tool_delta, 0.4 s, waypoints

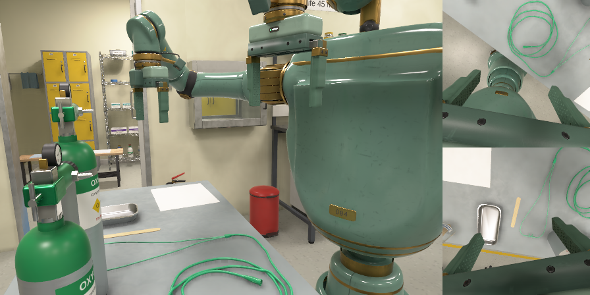R -180 54 753, 0 100 0, 67 0 -74, 110. L 100 11 491, 0 100 0, -67 0 74, 110. Base. Camera 1159, 0 18 98, 100 2 0

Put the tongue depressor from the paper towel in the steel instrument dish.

R500500500500500500500 L500500500 B443440563
